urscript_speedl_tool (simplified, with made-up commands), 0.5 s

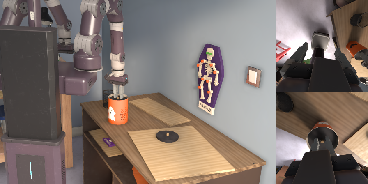R -83 663 1824, 3 100 7, 90 0 -43, 24. L -384 533 1931, 0 100 0, 100 0 -10, 94. Base. Camera 807, 1 33 94, 100 -3 0

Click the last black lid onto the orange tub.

right: speedl(in_tool([0.011, 0.071, -0.065, -0.02, -0.01, 0.24]), a=5)
right: rq_move(189)
left: speedl(in_tool([0.000, -0.001, 0.000, 0.00, 0.00, 0.00]), a=5)
left: rq_move(0)
set_base([0.000, 0.000, 0.000])
